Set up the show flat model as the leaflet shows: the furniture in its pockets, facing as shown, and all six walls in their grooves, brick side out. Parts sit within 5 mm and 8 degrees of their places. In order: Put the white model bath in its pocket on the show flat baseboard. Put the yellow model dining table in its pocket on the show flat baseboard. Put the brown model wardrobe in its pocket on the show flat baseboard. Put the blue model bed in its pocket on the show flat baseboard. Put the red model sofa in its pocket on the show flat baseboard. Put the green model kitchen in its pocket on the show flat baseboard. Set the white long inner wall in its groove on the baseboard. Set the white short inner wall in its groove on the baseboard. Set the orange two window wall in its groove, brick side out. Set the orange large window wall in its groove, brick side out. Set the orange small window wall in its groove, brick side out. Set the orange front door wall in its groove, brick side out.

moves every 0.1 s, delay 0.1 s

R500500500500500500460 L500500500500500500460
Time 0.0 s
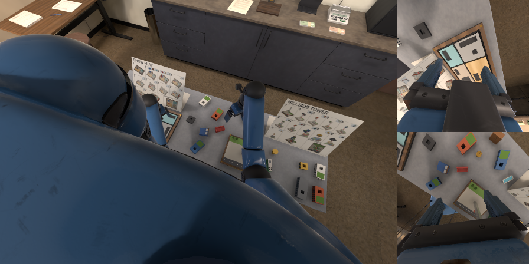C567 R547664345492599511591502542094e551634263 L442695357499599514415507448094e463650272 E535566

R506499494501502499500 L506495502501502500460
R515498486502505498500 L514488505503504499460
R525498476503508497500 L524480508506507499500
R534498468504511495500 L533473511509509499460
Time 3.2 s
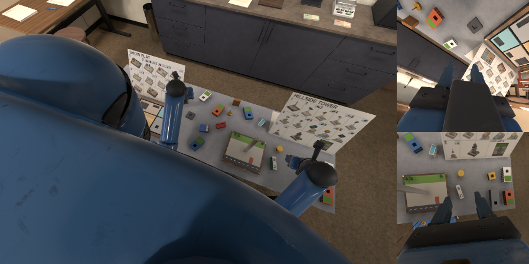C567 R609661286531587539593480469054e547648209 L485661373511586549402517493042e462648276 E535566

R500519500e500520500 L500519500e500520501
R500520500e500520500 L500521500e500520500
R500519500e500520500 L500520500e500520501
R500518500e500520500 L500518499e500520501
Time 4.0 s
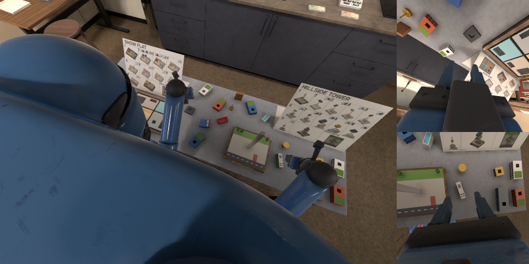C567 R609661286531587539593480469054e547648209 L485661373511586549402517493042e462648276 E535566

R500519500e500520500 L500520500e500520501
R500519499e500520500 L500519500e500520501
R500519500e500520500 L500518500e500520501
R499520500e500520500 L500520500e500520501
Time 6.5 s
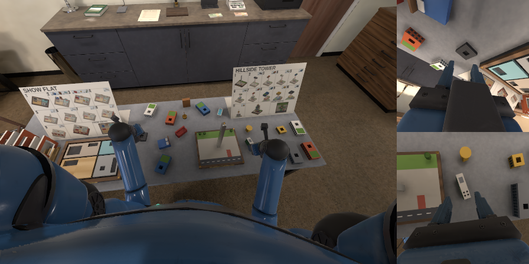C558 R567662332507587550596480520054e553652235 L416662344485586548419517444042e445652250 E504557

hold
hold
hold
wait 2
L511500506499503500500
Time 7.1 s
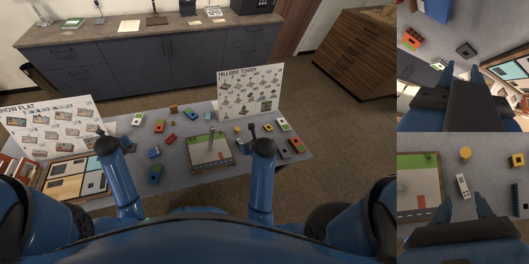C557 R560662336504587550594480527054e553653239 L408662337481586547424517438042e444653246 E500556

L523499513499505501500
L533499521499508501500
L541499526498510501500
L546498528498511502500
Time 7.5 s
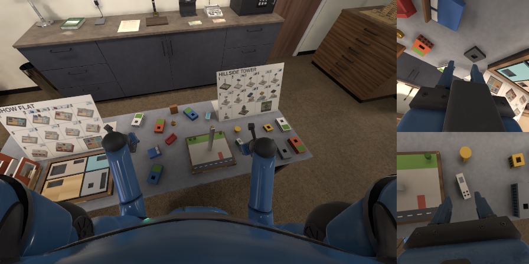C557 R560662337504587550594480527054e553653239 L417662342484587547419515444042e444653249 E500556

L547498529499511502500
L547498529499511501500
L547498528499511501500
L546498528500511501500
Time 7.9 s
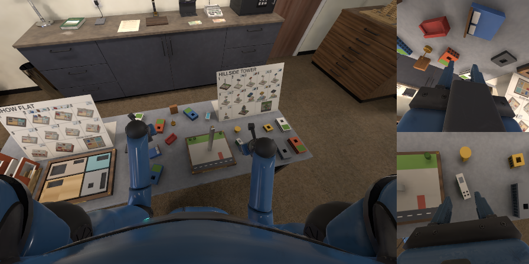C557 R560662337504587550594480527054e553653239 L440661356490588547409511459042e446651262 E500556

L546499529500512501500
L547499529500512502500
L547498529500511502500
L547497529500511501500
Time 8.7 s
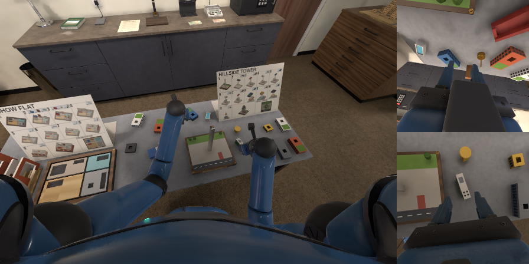C557 R560662336504587550594480527054e553653239 L479660380501588548401506490042e457642283 E500556

L546498529501511501500
L545501529501511501500
L544505528501511501500
L540512525502510501500
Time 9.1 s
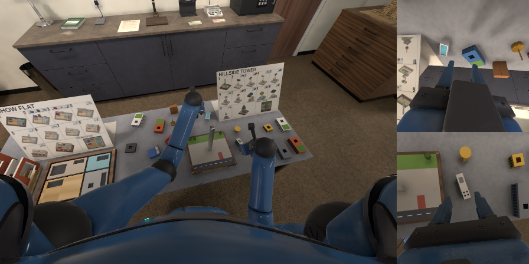C557 R560662336504587550594480527054e553653239 L500660393506588548400503507042e467633295 E500556

L534518522502508501500
L522522514501505501500
L509521506501503500500
L501514502
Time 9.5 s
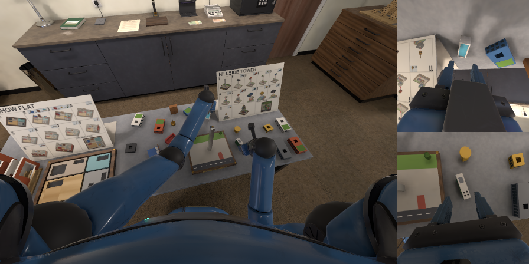C557 R559663336504587550594480527054e552653239 L515669402509587548402500519042e474624302 E500556

hold
hold
hold
L500509501
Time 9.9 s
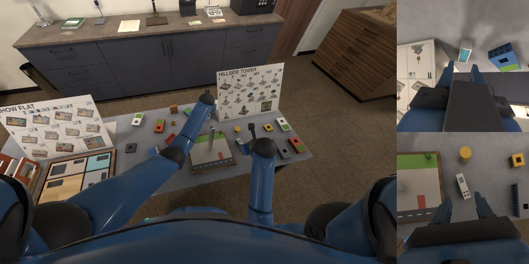C557 R560662337504587550594480527054e553653239 L516671402510587549402500520042e474625302 E500556

L500519502
L499520501
L499515500
L500509500
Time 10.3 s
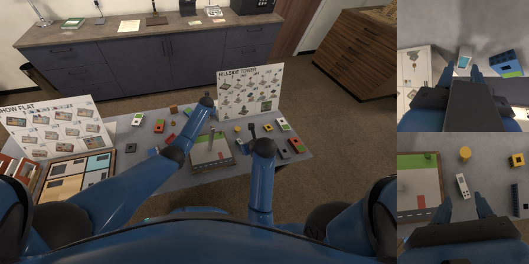C557 R560663336504587550594480527054e553653239 L515677403510587548402500520042e474624303 E500556

L500502500
hold
L500500499500500500460
L500500500500500500460
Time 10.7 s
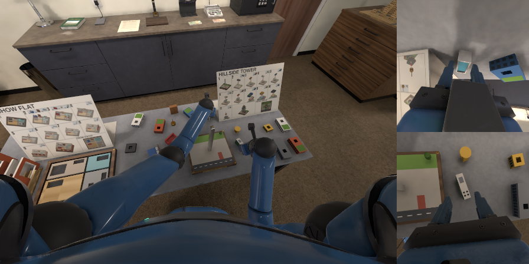C557 R560662337504587550594480527054e553653239 L515679403510587549402500520042e474624303 E500556

L500499500500500500460
hold
L500500500500500500465
hold
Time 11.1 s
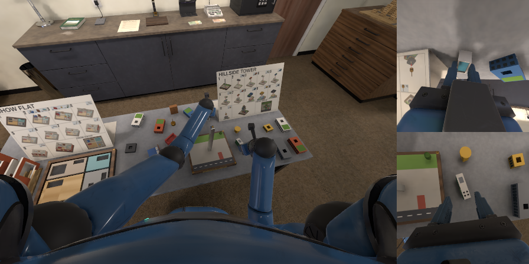C557 R560663336504587550594480527054e553653239 L515679403510587549402500520025e474624303 E500556

hold
hold
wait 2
R500500510500497502500 L499490500
R499500523500495504500 L498479500
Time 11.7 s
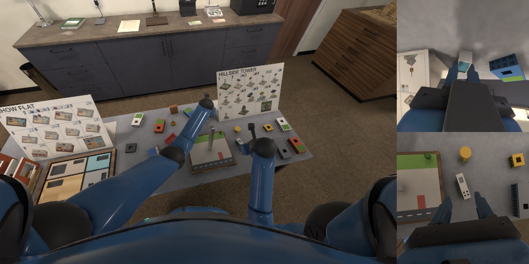C557 R559663338502587550594482529054e553653241 L515678403510587549402500520025e474624303 E500556

R499500535499493505500 L494468500500499500500
R498500542499491507500 L488461500500497500500
R497501546500490508500 L478460500500494500500
R497502546500490508500 L469464500500492500500
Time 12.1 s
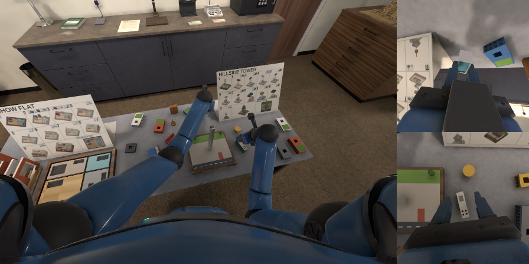C557 R559663356487587548591491541054e555651259 L510662403508586550401501515025e472625302 E500556

R498504544500490507500 L461473500500491500500
R498507540501491507500 L455480500499489501500
R499512528501494505500 L452487500499488501500
R499514516501497503500 L451493500500488500500
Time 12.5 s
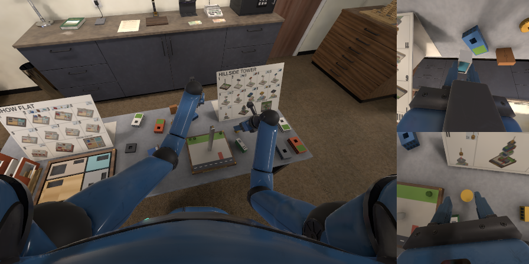C557 R558667373472585546585500553054e559647273 L491652403500587550400500500025e466628302 E500556

R500509506 L452496499500488500500
R500502500501500500500 L455496499500489501500
R500500499 L464497499500491501500
L475499500500494500500
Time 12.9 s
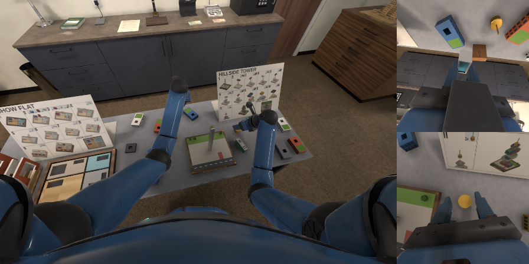C557 R558669374471584546585500553054e560647274 L474651403493587549401500485025e460629302 E500556

L487500500500497500500
hold
hold
hold
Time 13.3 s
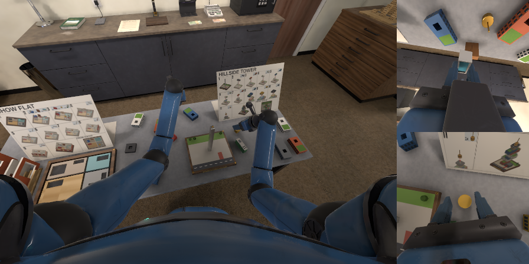C557 R558669374471584546585500553054e559647274 L469651403491587549402500481025e458630302 E500556

hold
R500509500 L500499500
R501519501
R501520501
R501516500
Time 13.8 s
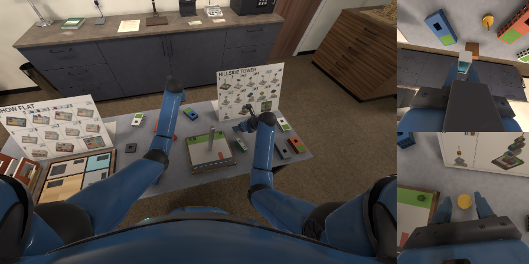C557 R558673375471584546585500553054e559647273 L469651403491587549402500481025e458630302 E500556

R500509499
hold
hold
R500499500500500500460
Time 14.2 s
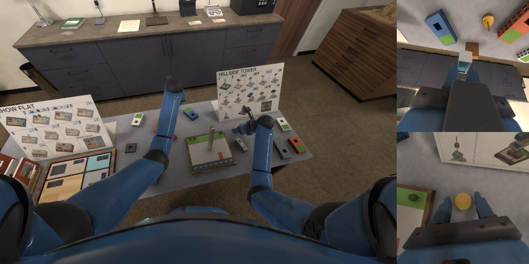C557 R558678375471584546585500553054e559648272 L469651403491587549402500481025e458630302 E500556

R500499500500500500460
R500499500500500500460
hold
R500500500500500500460
R500500500500500500490
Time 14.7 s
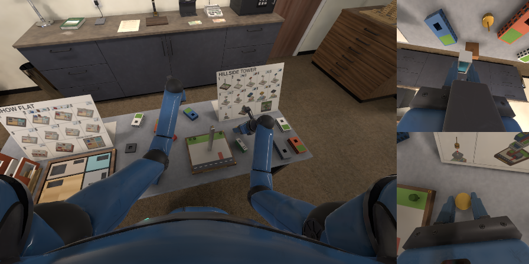C557 R558678375471584546585500553037e559648272 L469651403491587549402500481025e458630302 E500556

R500500500500500500490
R500500500500500500490
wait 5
R500488499 L491501494500496500500
R499475497500499500500 L481502486500491500500
R495464492 L471503479500487500500
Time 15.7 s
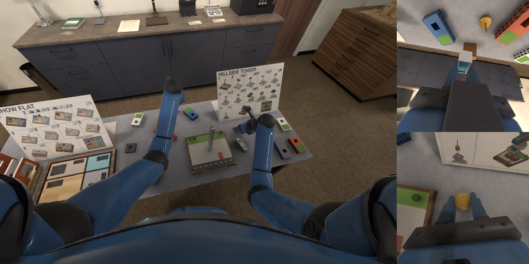C557 R558674374471584546585500553036e559648272 L466651401489587549403500477025e457631301 E500556

R491459484500498500500 L463503474500484500500
R485463472500497500500 L460504471500482500500
R479473462500496500500 L460504470499481501500
R475485457499496500500 L459504470499481501500
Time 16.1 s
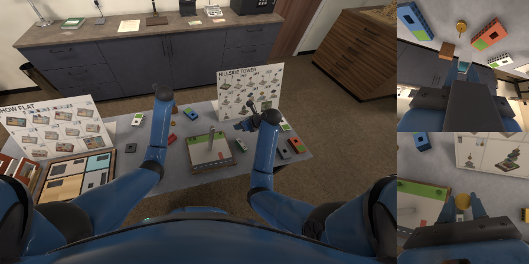C557 R553658365470584546583499556036e559648271 L450653390478587545411501454025e453637294 E500556

R474494454499495500500 L459504470499482500500
R472499454500495501500 L459505470499482500500
R469500455500494501500 L460505470500481501500
R466500457499494500500 L460504469500481501500
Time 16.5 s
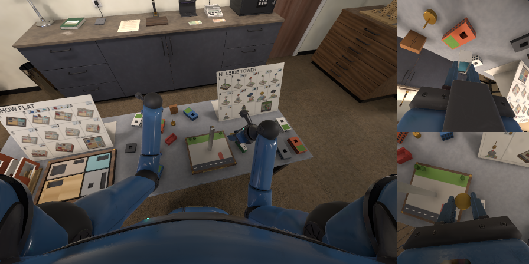C557 R542655346467584544579499561036e555652257 L432655377466587536427500431025e448642286 E500556

R463501459499493500500 L460504469499481500500
R460501463500492501500 L460505470499482500500
R457501468500492501500 L460505470500482501500
R452502476499492501500 L461504470500481501500
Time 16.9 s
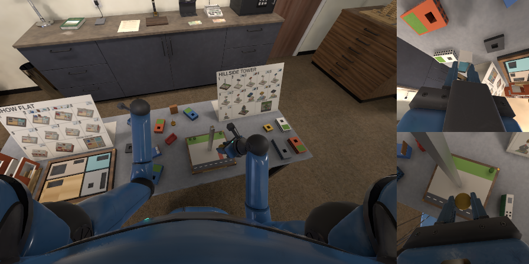C557 R525656329463584540572499569036e553653242 L414657363457587525450500414025e444645280 E500556

R448504484499491501500 L461504470499481500500
R448506495500490500500 L461505470499482500500
R450507503500490500500 L462504470500482500500
R457506507500492501500 L462504469500482500500
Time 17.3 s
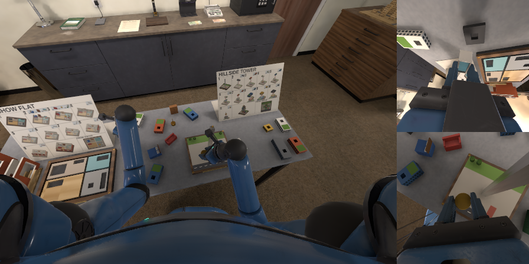C557 R500658324457584533561499579036e552653244 L395659348452587510479500402025e438647274 E500556

R468505508500495501500 L462505469499482501500
R483502505500497501500 L463505470499482501500
L464507471500482500500
L466510472500483500500
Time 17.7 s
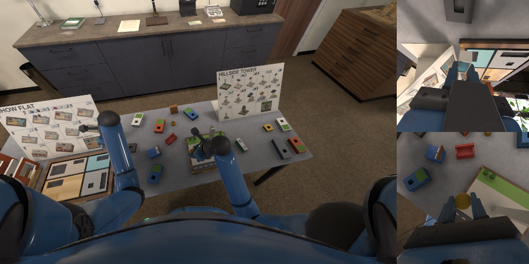C557 R492659327455584531557500582036e550653248 L380661336450587498504500400025e435648272 E500556

L470513475500486501500
L481517484500491501500
L492518493500496500500
R500501500 L498512498
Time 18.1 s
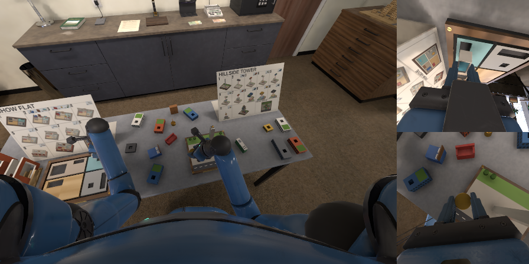C557 R492659327455584531557500582036e550653249 L369668328451587489522500402025e432648269 E500556

L500505500
hold
L500500500
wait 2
R500499500 L500500501
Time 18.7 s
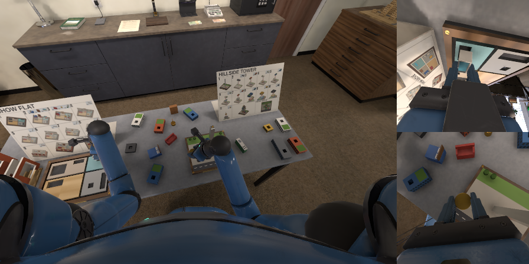C557 R492659327455584531557500582036e550653248 L369671327452587489522500402025e432648268 E500556

L500501502
L500503501
L500504500
L500505500501500501500
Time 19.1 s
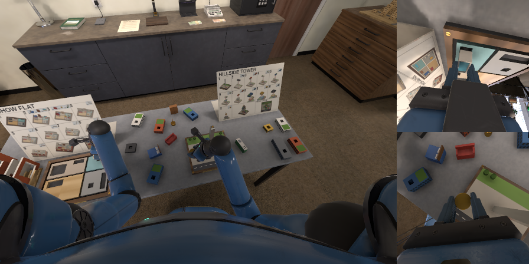C557 R492659327455584531557500582036e550653248 L369672328452587489522500402025e432648268 E500556

L500505500
L500505500500500500500
L500505500
L500507500
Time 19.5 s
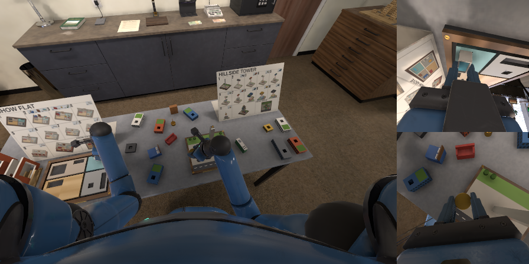C557 R492659327455584531557500582036e550653249 L369674328451587490522501402025e433649267 E500556

L500507500
L500504500
hold
hold
L500501500500500500511
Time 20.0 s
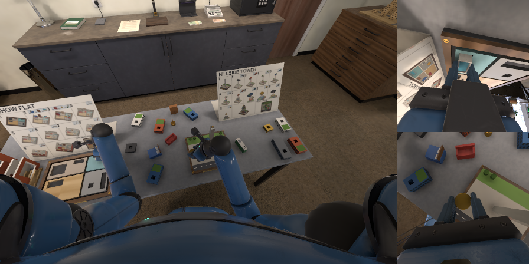C557 R492659327455584531557500582036e550653249 L369676328451587490522501402025e433649267 E500556

hold
hold
hold
hold
hold
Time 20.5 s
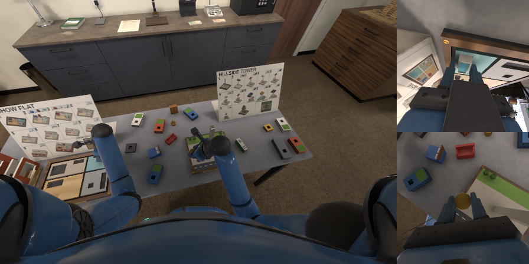C557 R492659327455584531557500582036e550652248 L369676328451587490522501402036e433649266 E500556

L501493499
L501481500
L503469504504499499500
L508461510509498498500
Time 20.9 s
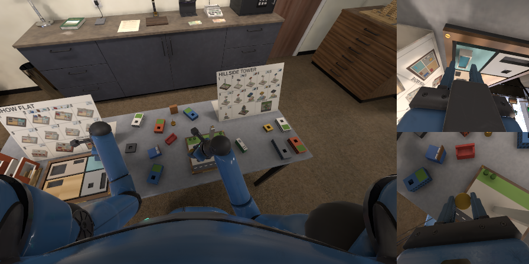C557 R492659327455584531557500582036e550653249 L369671328451587490522501402036e433649267 E500556

L513463514513497498530
L516473516516496497500
L516483518518495496500
L516490519518495495500
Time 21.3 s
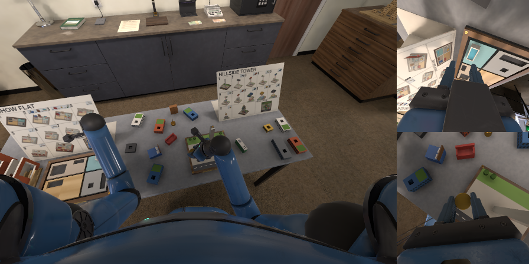C557 R492659327455584531557500582036e550653248 L375657334455589507527521406036e431648270 E500556

L516494518518496495500
L517496518518496495500
L517498518517496494500
L517499519517496494500
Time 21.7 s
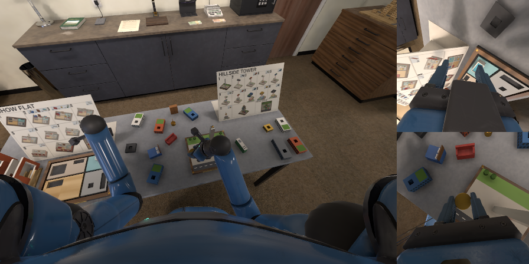C557 R492659327455584531557500582036e550653248 L382654343461587528536543417066e433649267 E500556

L518499520517495493500
L520498520517495492500
L521499521516494492500
L521499522515494491500
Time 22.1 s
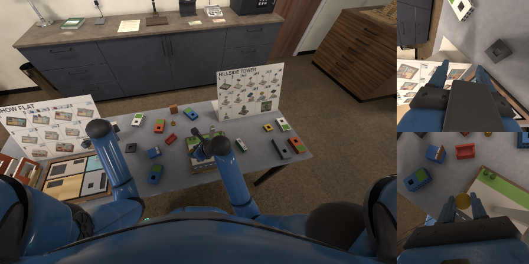C557 R492659327455584531557500582036e550653248 L391654351467582547548558434066e436650263 E500556

L523499522514494489500
L524498523514493488500
L525498525512493488500
L527499526511493487500
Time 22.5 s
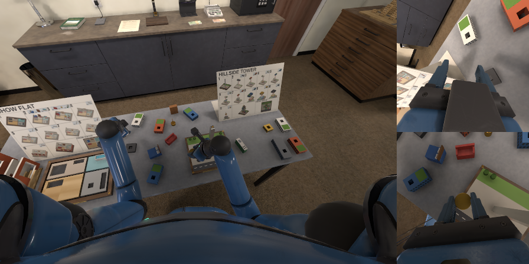C557 R492659327455584531557500582036e550653249 L403654363475575562566560454066e439651262 E500556

L528499526509492486500
L529499526507492485500
L529499527506491484500
L530500528504491484500
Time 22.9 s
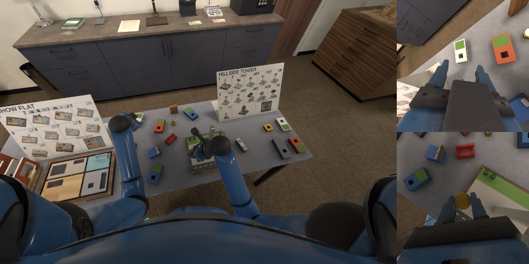C557 R492659327455584531557500582036e550653249 L414653374482572567581549469066e440650265 E500556

L531500528503490484500
L532499529502489485500
L532499529501489485500
L533500530500488486500
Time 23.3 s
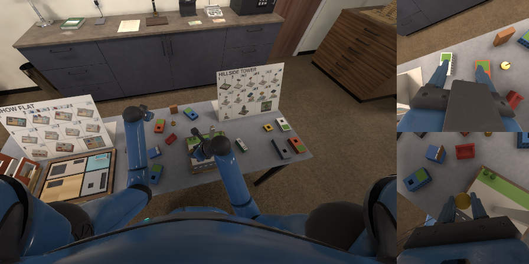C557 R492659327455584531557500582036e550653249 L428653386488573568594529485066e441647274 E500556

L533500530499487487500
L534500531498486488500
L533501531496485490500
L532501530495485491500
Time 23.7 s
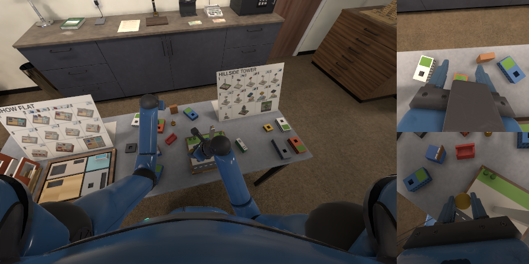C557 R492659327455584531557500582036e550653249 L442654400489576564599511505066e446641287 E500556

L531503528495485493500
L529507527496485494500
L523511521497488495500
L514515512498493497500
